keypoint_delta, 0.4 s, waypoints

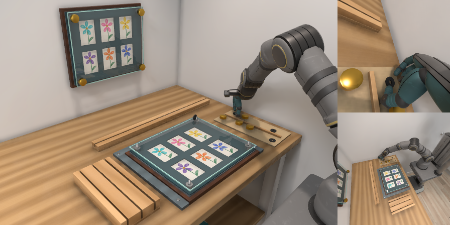R 278 503 990, 0 100 0, 5 0 100, 16, tips 14 19 90, 14 60 92, 5 36 62. Base. Camera 511, 1 45 89, 100 -2 0

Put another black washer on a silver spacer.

R500506500501500504500500495t500502500i500497500m500500500 B500500500
